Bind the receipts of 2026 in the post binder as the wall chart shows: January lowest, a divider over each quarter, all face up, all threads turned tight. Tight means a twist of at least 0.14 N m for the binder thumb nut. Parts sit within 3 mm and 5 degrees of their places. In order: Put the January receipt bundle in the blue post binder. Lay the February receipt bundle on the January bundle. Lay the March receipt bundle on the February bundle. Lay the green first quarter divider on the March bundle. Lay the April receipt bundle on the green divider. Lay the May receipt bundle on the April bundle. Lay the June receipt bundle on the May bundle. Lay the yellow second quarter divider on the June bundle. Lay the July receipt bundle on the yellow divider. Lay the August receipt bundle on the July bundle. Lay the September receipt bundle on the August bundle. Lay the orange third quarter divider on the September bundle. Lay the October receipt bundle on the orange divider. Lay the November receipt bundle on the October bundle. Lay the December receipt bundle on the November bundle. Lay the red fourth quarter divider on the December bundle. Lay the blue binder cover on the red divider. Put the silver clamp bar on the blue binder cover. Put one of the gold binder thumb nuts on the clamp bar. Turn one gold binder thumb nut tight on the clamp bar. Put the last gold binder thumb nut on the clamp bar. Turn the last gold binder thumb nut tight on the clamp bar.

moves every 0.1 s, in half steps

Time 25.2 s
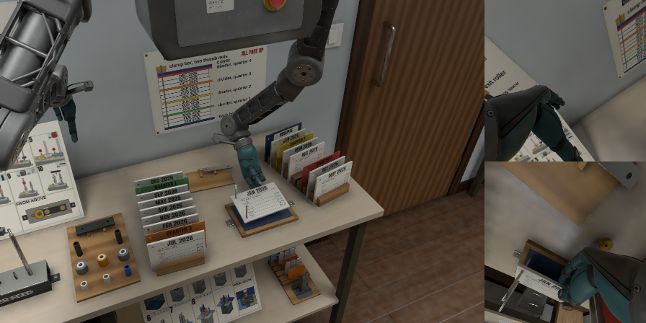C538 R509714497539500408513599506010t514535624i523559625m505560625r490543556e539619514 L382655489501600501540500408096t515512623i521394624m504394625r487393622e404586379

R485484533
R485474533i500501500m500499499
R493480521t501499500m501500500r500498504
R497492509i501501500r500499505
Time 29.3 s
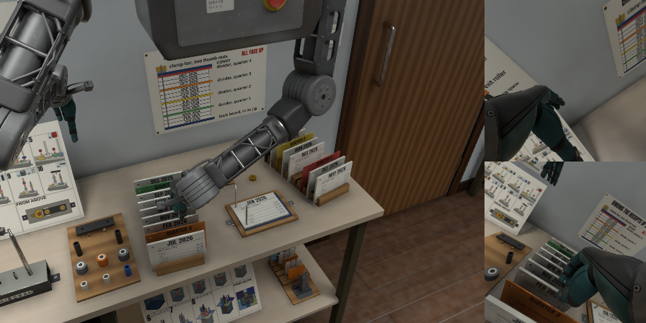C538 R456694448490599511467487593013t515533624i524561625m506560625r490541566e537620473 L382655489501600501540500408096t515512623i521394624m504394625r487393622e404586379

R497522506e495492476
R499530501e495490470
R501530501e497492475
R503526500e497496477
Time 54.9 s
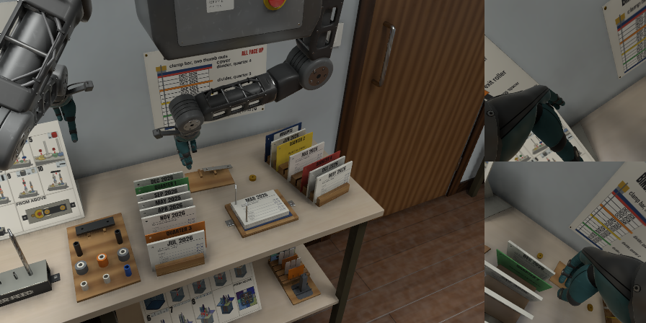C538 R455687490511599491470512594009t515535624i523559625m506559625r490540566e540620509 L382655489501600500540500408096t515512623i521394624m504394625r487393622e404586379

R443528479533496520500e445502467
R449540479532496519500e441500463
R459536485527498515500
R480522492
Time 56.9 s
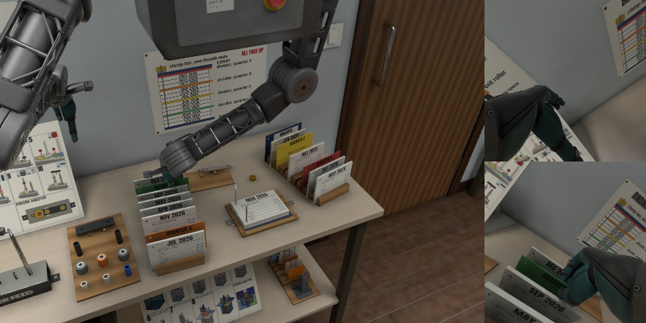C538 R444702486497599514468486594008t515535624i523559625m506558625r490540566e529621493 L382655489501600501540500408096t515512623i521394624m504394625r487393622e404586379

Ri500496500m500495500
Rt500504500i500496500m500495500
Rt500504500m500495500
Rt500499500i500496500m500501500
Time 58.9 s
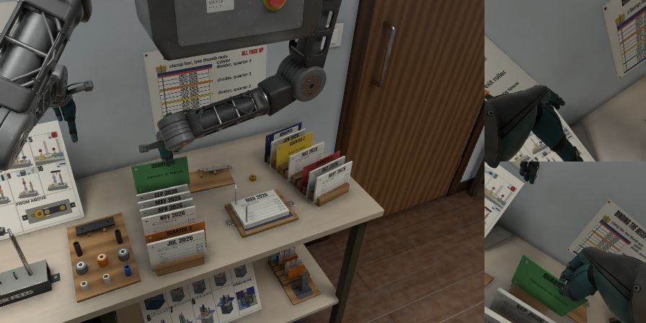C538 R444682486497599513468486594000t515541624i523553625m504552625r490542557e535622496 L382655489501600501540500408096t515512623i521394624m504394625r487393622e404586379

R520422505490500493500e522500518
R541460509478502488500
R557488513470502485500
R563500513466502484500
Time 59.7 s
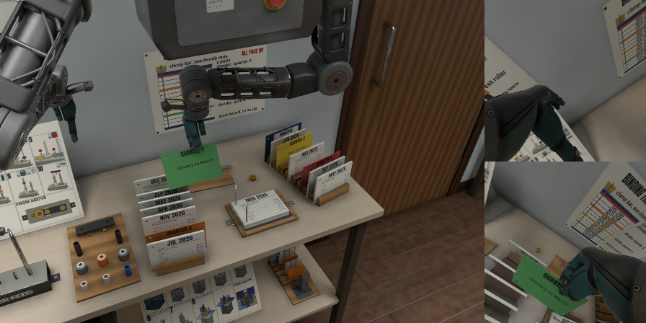C538 R465672489516596475471528591000t515541624i523553625m504552625r490543556e553621503 L382655489501600501540500408096t515512623i521394624m504394625r487393622e404586379

R564508514464502482500
R563510513463504481500
R560514513464504480500t502521491i498490495
R557516513463502481500
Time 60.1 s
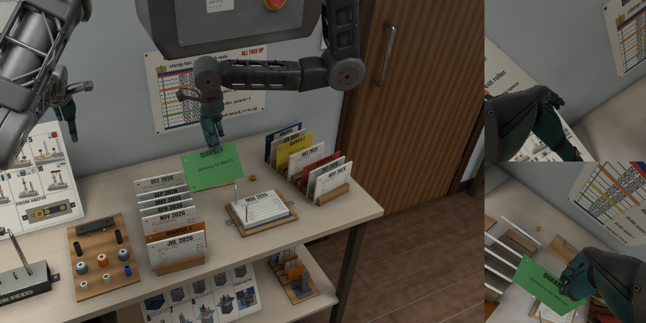C538 R480674491528581449480557580000t515541624i522553625m504552625r490543556e562619505 L382655489501600501540500408096t515512623i521394624m504394625r487393622e404586379

R555520511464502482500
R555522511466502481500
R554526510464502480500
R551528510464502480500
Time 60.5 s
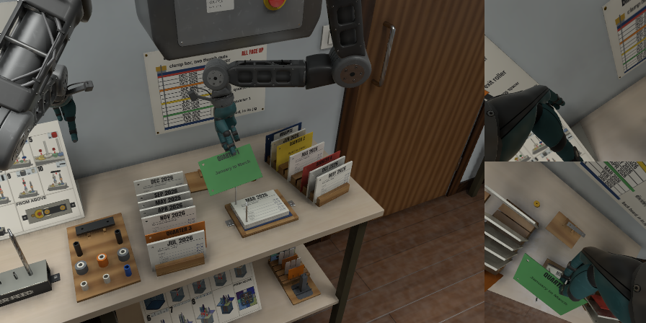C538 R491678492536561430490577562000t514541624i522554624m504552625r490543556e567617507 L382655489501600501540500408096t515512623i521394624m504394625r487393622e404586379

R548530510466504481500
R548532510466504481500
R551532510464502482500
R550532509464502482500
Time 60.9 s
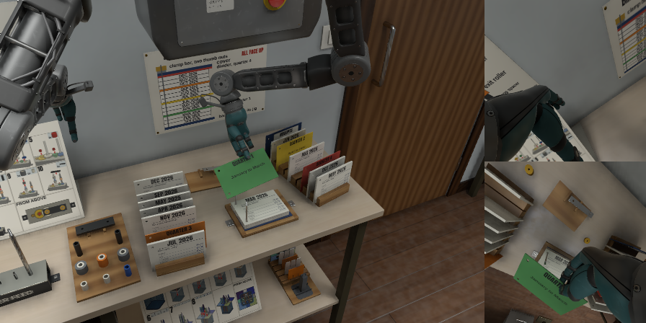C538 R501683494541537417501591541000t514541624i522554624m504552625r490543556e568616508 L381655489501600501540500408096t515512623i521394624m504394625r487393622e404586379

R547536509466502481500
R543540507468502481500
R537546508473502485500
R528548505480502489500
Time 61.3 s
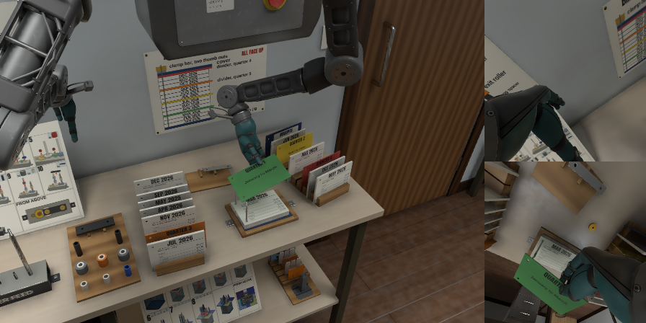C538 R509690495542515411512597522000t514541624i522554624m504552625r490543556e564617510 L382655489501600501540500408096t515512623i521394624m504394625r487393622e404586379

R517534502t501521491i499489496m501490495
hold
hold
hold
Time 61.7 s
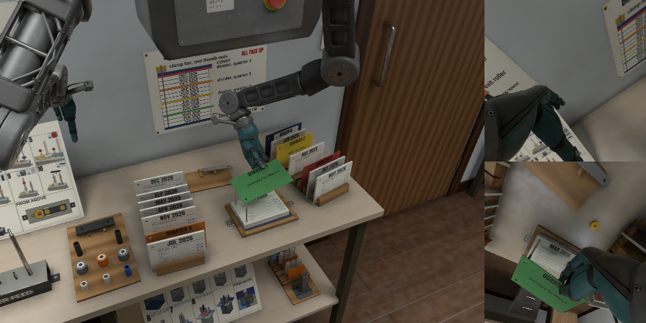C538 R511694495542510410515597518000t515541624i524553625m506553625r490543556e562618510 L382655489501600501540500408096t515512623i521394624m504394625r487393622e404586379

hold
R500502500496500499500
R501504501491502497500
R500506500493502496500
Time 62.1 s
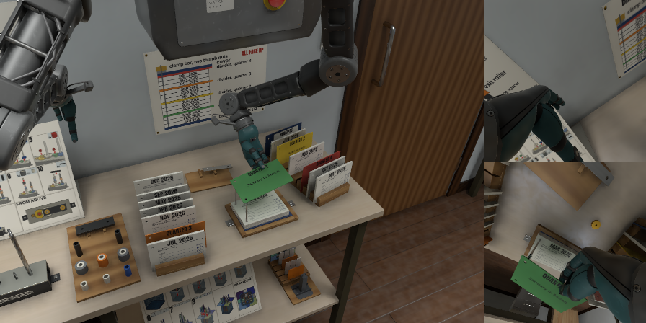C538 R511694495542507409516598515000t515541624i524553625m506553625r490543556e561618510 L381655489501600501540500408096t515512623i521394624m504394625r487393622e404586379

R500506500
R499508499
R500512500
R501516501
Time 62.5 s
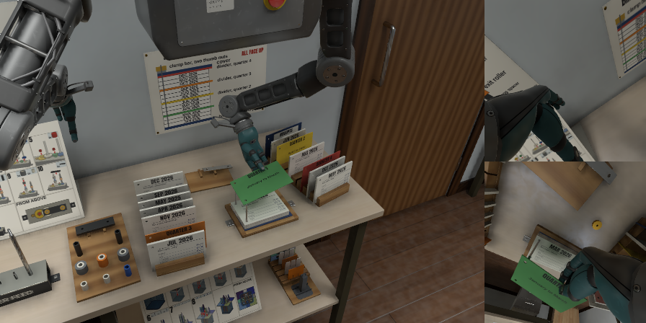C538 R511696495542506409517598514000t515541624i524553625m506553625r490543556e559618510 L382655489501600501540500408096t515512623i521394624m504394625r487393622e404586379

R500518503
hold
hold
R500500500
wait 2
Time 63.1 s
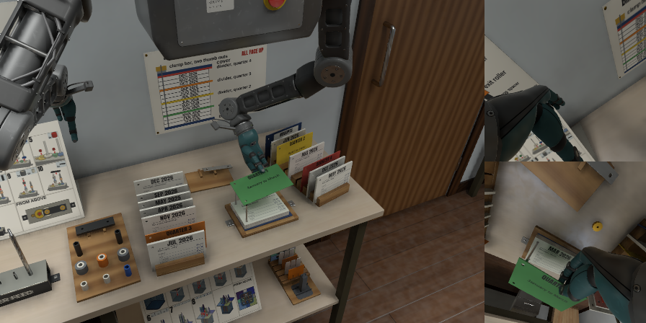C538 R511698495542506409517598514000t514541624i524552625m506553625r490543556e557619510 L382655489501600501540500408096t515512623i521394624m504394625r487393622e404586379

R501500499
R503500500
R504500498
R503500497
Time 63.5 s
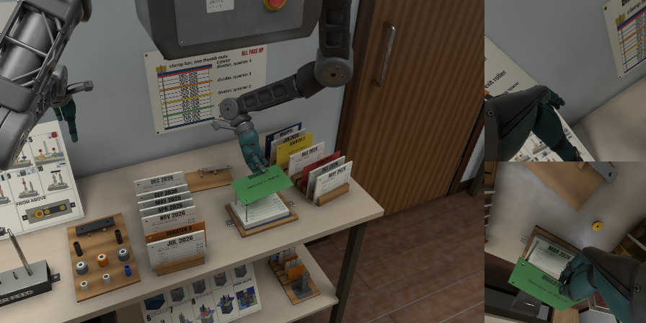C538 R512698495542506409517598514000t514541624i524552625m506553625r490543556e558618510 L382655489501600501540500408096t515512623i521394624m504394625r487393622e404586379

R501502499
R503502503
R500502506t502521491
R497500506
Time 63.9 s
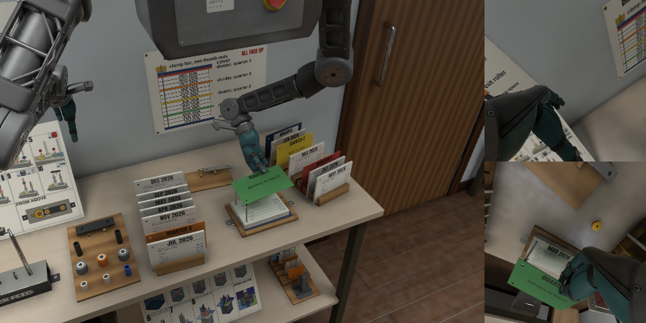C538 R512698495542506409517598514000t514541624i524552625m506553626r490543556e558618510 L382655489501600501540500408096t515512623i521394624m504394625r487393622e404586379

R496500502
R496500499
R498502496
R501504499
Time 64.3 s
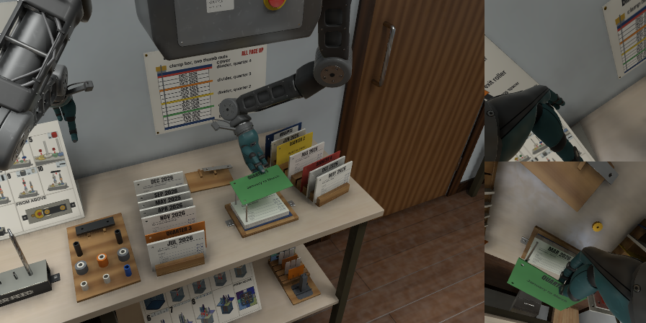C538 R511699495542506409517598514000t514541624i524552624m506553626r490543556e557619510 L382655489501600501540500408096t515512623i521394624m504394625r487393622e404586379

hold
hold
R500500500
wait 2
R501500499500498500500t503521491i498492496m499488494
R503498497500494500500
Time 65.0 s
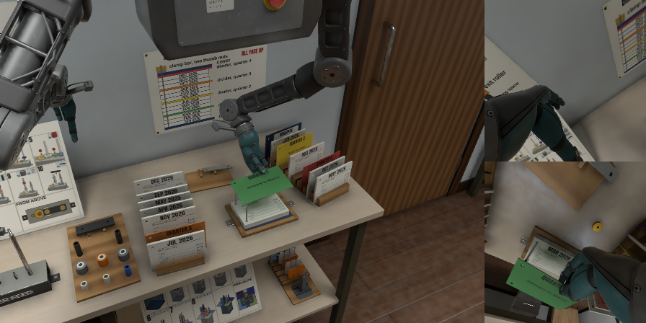C538 R512699495543506410516598514000t515541624i524552624m507553626r490543556e557619510 L382655489501600501540500408096t515512623i521394624m504394625r487393622e404586379

R501500496
R501500496
R501502499
R504502504
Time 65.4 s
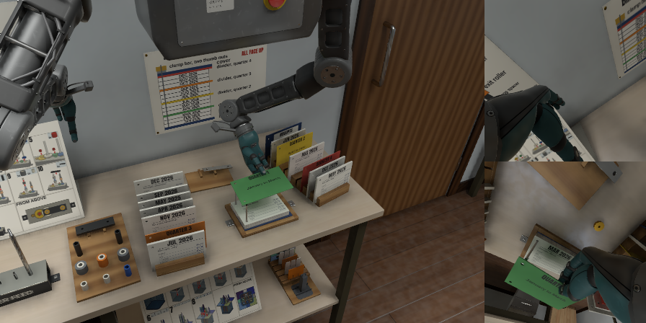C538 R512699494544506410516598515000t515541624i524552624m508553626r490543556e557619510 L382655489501600501540500408096t515512623i521394624m504394625r487393622e404586379

R502502507
R496500507
R493500502
R494502497
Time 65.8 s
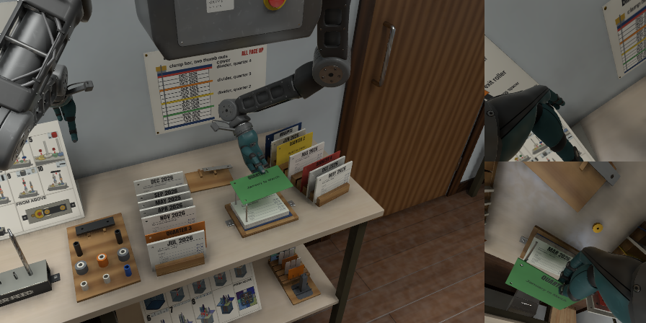C538 R511699495544506410516598514000t515541624i524552624m508553626r490543556e556619511 L381655489501600501540500408096t515512623i521394624m504394625r487393622e404586379

R501502496
R504502496
R504502498t504522491m497488493
hold
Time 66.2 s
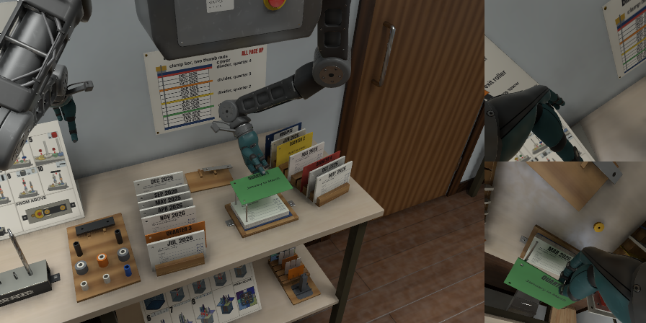C538 R512700495544506410516598514000t515541624i524552624m506553626r490543556e556619510 L382655489501600501540500408096t515512623i521394624m504394625r487393622e404586379

hold
hold
R500490500i498493497m501487492e507496507
R500480500
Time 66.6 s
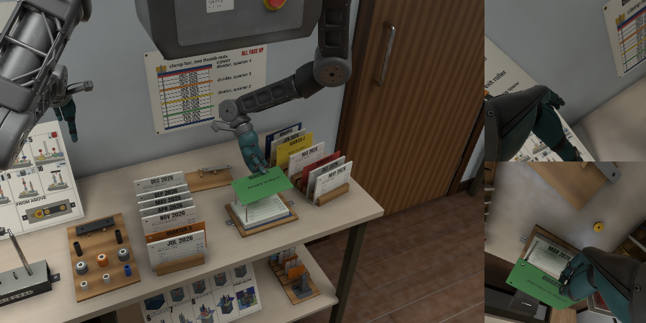C538 R512698495544506410516598515000t515541624i524552624m505553625r490543556e557619511 L381655489501600501540500408096t515512623i521394624m504394625r487393622e404586379

R501472501
R500472500
R500482500
R500492503t503521491i497490496m499488494
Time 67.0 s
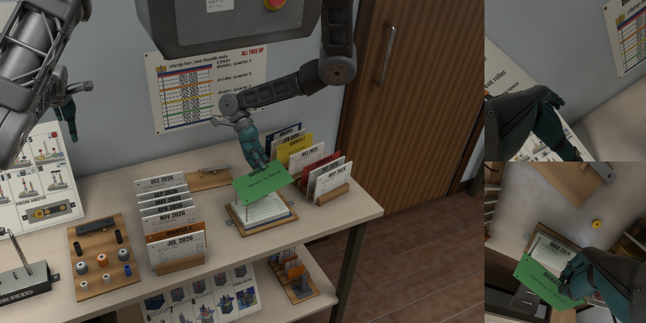C538 R512694495544506410516598515000t516541624i524553625m506552625r490543556e560618511 L381655489501600501540500408096t515512623i521394624m504394625r487393622e404586379

hold
hold
hold
R497502500496504502500
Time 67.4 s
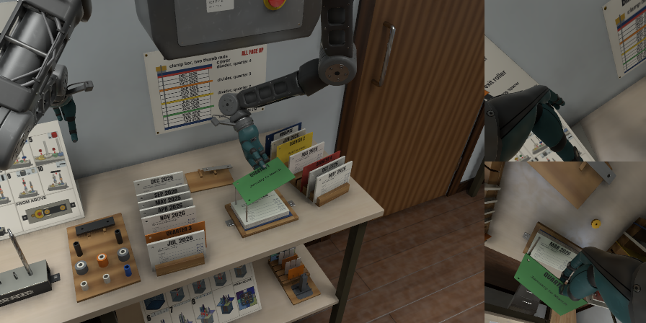C538 R512694495544506410516598514000t515541624i522554625m503552625r490543556e560618511 L382655489501600501540500408096t515512623i521394624m504394625r487393622e404586379

R494504500492508503500
R496504502
R499506501
R499508501
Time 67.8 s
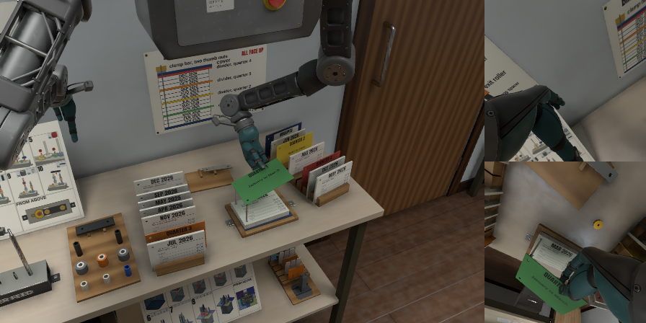C538 R511695495541503409515598510000t515541624i522554625m503552625r490543556e559618511 L382655489501600501540500408096t515512623i521394624m504394625r487393622e404586379

R500512500t502521491
R500516500
R501518501
R500512503
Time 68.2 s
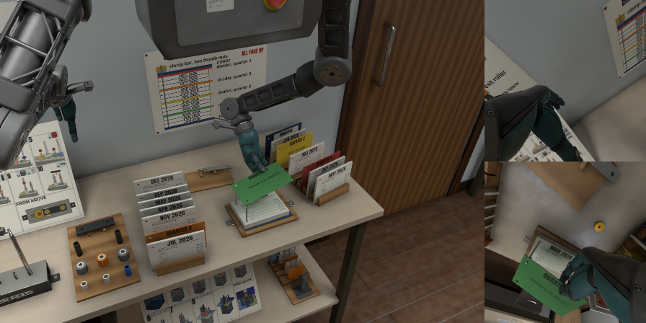C538 R511698495541503409515598510000t514541624i522553625m503552625r490543556e557618511 L381655489501600501540500408096t515512623i521394624m504394625r487393622e404586379

hold
hold
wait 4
R499500501500496500500
hold
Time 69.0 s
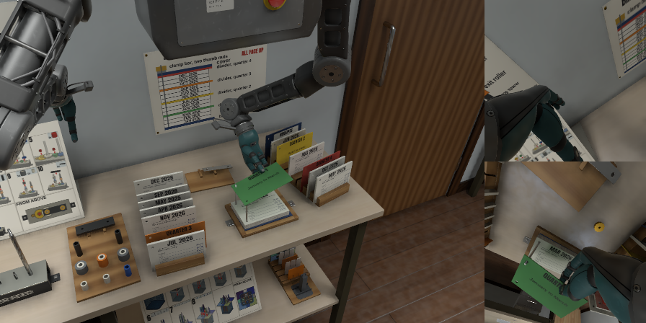C538 R511698495542503409515598510000t514541624i522553625m503552625r490543556e556618511 L382655489501600501540500408096t515512623i521394624m504394625r487393622e404586379

R499502501
R503502500500504500500
R506502497500510500500
Rt501521491i498489495m502488493
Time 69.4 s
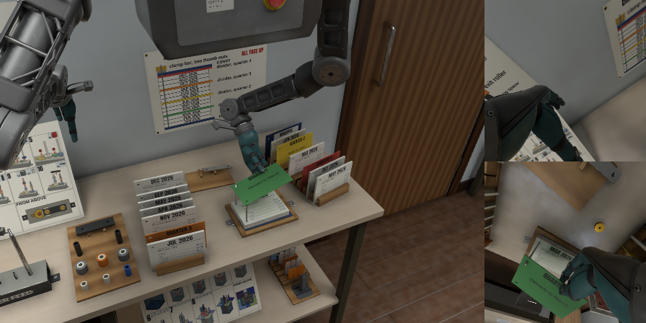C538 R511698495540503408515598510000t514541624i522553625m503552625r490543556e557618511 L381655489501600501540500408096t515512623i521394624m504394625r487393622e404586379

hold
R497502503501498499500
R497504503501496499500m500489494
hold
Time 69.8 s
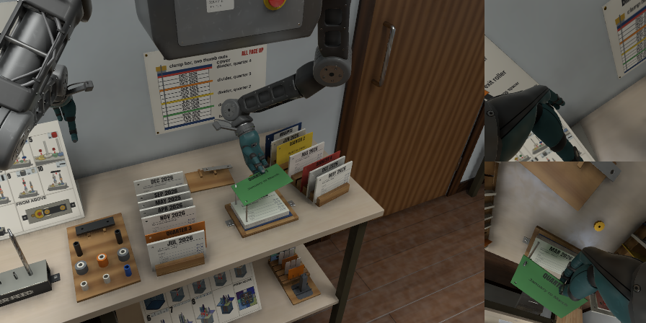C538 R511699495540503408516598510000t514541624i522553625m505552625r490543556e557618511 L382655489501600500540500408096t515512623i521394624m504394625r487393622e404586379

hold
hold
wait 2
R500498500500498500500
R497500503500496500500
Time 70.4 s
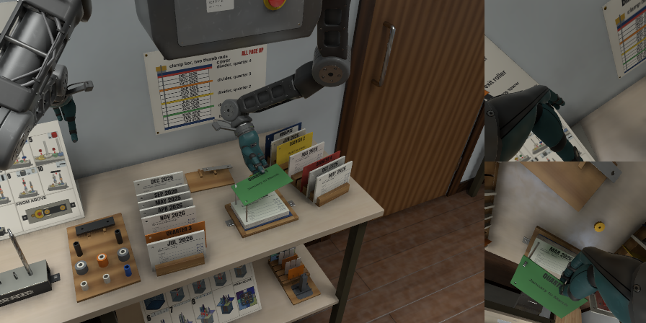C538 R511699495540503408516598510000t514541624i522553625m505552625r490543556e556618511 L382655489501600501540500408096t515512623i521394624m504394625r487393622e404586379

R496500504500494500500
hold
hold
R504502498501506501500
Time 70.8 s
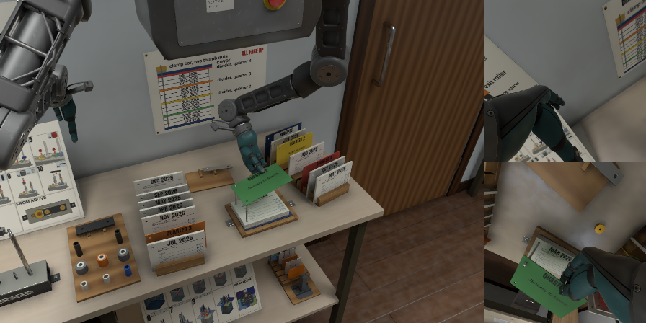C538 R511699496543503410516598511000t514541624i522553625m505552625r490543556e555619512 L382655489501600501540500408096t515512623i521394624m504394625r487393622e404586379

R506502494501512501500
R507502493500510500500
hold
R497502503500498500500
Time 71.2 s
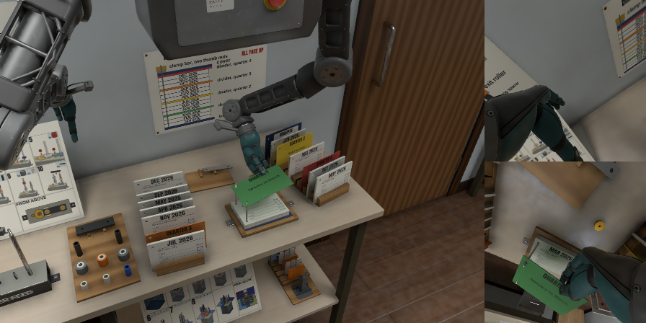C538 R511699495538503408516598510000t514541624i522553625m505552625r490543556e557618511 L381655489501600501540500408096t515512623i521394624m504394625r487393622e404586379

R497502503500494500500
R496502504
hold
hold
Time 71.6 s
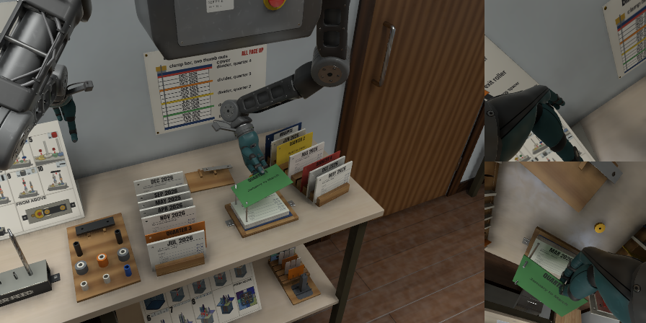C538 R511700495540503409515598510000t514541624i522553625m505552625r490543556e556619511 L382655489501600501540500408096t515512623i521394624m504394625r487393622e404586379

hold
R501530501
R501558501t500516494i499492497m500492496
R500562500t500505498i500497499m500497498
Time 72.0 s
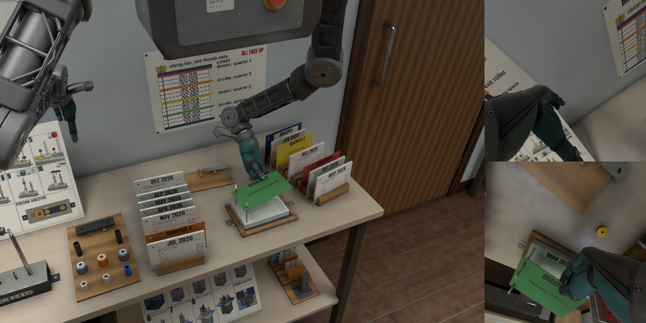C538 R511705495540503409516598510000t514541624i522553625m505553625r490543556e552619511 L382655489501600500540500408096t515512623i521394624m504394625r487393622e404586379

R499546501t500499500i500501500m500501500
R500526500t500497500i500503500m500503500
R500510500t500495500i500505500m500505500
R500502500t501493499i500507500m500507499r500498504
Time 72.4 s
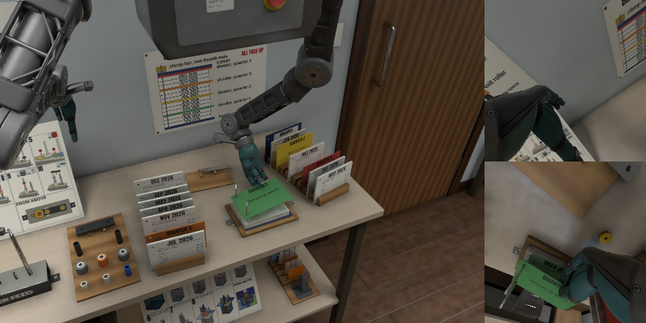C538 R511711495540503409515598510005t514537624i522557625m505557626r490543556e545620512 L382655489501600501540500408096t515512623i521394624m504394625r487393622e404586379

Rt501495500i501504500m501505499r500497506
Rm501503500r500497507
Rm501500500r500499506
hold
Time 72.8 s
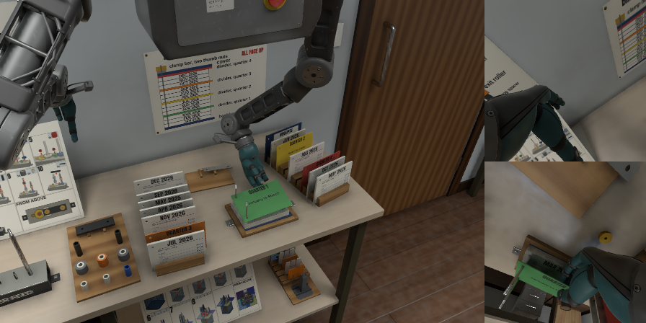C538 R511712495540503409515598510013t515533624i523560625m506561625r490539564e545620512 L382655489501600501540500408096t515512623i521394624m504394625r487393622e404586379

R499500504r500501503
R495498511
R489498520
R488496527
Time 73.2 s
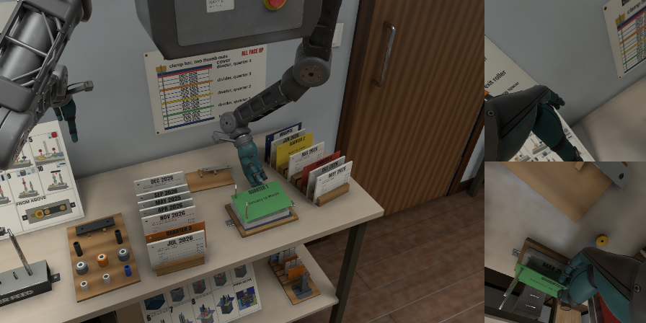C538 R510711497540503408515598510013t515533624i523560625m506561625r490540566e544619513 L382655489501600501540500408096t515512623i521394624m504394625r487393622e404586379

R487490531
R487478534
R488476527
R493486516
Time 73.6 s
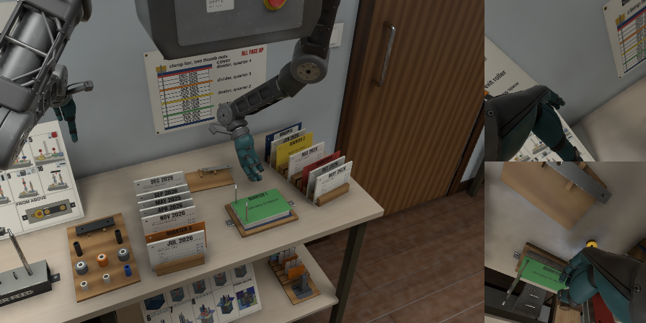C538 R507708504540503409515598510013t515533624i523560625m506561625r490540566e543619515 L382655489501600501540500408096t515512623i521394624m504394625r487393622e404586379

hold
hold
R499478501511498505500
R499454501523498511500
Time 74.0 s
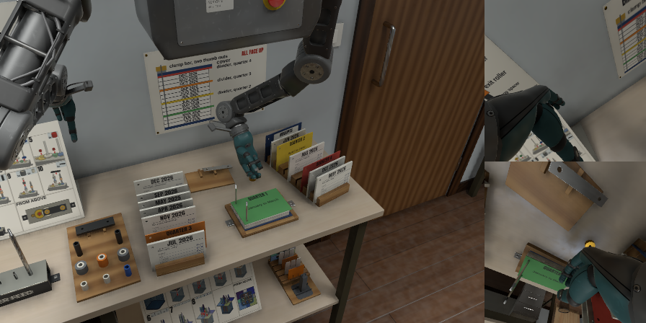C538 R507706504541506409514598513013t515533624i523560625m506561625r490540566e545619515 L381655489501600501540500408096t515512623i521394624m504394625r487393622e404586379

R501438501531498516500
R497434500533498518500e599484492
R491434497534498519500e585480495
R486438492536498518500
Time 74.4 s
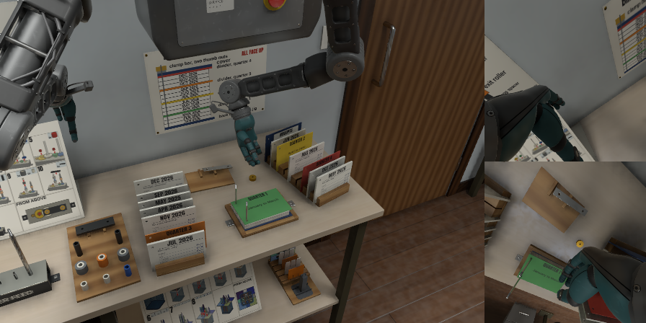C538 R506695505540532414502593536013t515533624i523560625m506561625r490540566e565616514 L382655489501600501540500408096t515512623i521394624m504394625r487393622e404586379

R478448482537498516500
R465460473537496510500
R455472463538494506500
R444482455540492505500
